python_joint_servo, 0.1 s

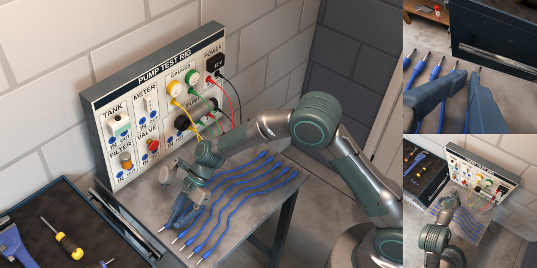R joints -22 39 100 63 47 58, 537 377 909, -7 68 -73, 100 10 0, 7. Torso joints 134. Base. Camera -77 804 2057, 53 -47 -71, -67 -75 0
arm.servo_j([-0.377, 0.681, 1.751, 1.105, 0.828, 1.014])
arm.gripper.move(0.007)
torso.move(0.134)
base.move(0.000, 0.000, 0.000)

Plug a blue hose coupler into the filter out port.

arm.servo_j([-0.333, 0.709, 1.738, 1.246, 0.929, 0.873])
arm.gripper.move(0.027)
